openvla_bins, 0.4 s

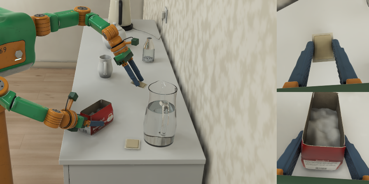R -171 107 1485, 46 9 88, 84 28 -47, 65. L 2 -46 1618, 50 84 22, -33 42 -84, 36. Camera 797, 4 -89 -44

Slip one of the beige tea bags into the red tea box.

129 121 124 128 129 129 201 114 129 60 141 146 176 110
